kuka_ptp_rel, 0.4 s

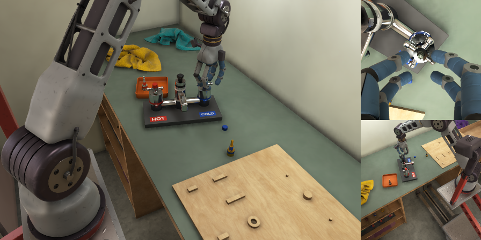R joints -27 37 89 0 54 8, 837 279 124, -1 0 -100, 95 32 -1, 30, tips 18 -23 147, 18 23 146, -18 23 147, -18 -22 147. Torso joints 393. Base. Camera 348 -484 690, 34 69 -64, 90 -44 -1

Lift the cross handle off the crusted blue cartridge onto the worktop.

PTP_REL {A1 -0.01, A2 0.74, A3 0.37, A4 0.00, A5 -1.11, A6 0.01}
GRIP(17.8)
SET_thumb({thumb_x 0.0, thumb_y 6.5, thumb_z -0.6})
SET_index({index_x 0.0, index_y -5.4, index_z -0.5})
SET_middle({middle_x 0.0, middle_y -5.4, middle_z -0.2})
SET_ring({ring_x 0.0, ring_y 6.6, ring_z 0.0})
